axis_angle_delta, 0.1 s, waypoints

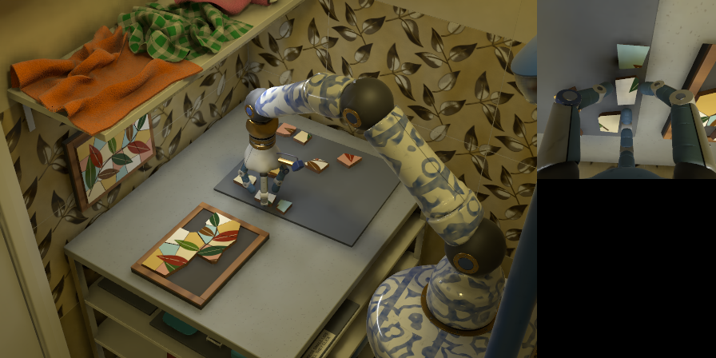R 584 -75 33, -1 -1 -100, 43 90 -1, 45, tips 0 -30 147, 26 15 146, -26 16 147. Base. Camera -162 1028 1206, 42 -63 -65, -84 -55 -1

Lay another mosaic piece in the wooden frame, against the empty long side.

position: 0.0 0.0 -0.8; rotation: 0.16 -0.69 -0.71 0.6; gripper: 3.9; thumb: 0.0 0.4 0.0; index: -0.3 -0.2 0.0; middle: 0.4 -0.3 0.0
base: 0.0 0.0 0.0
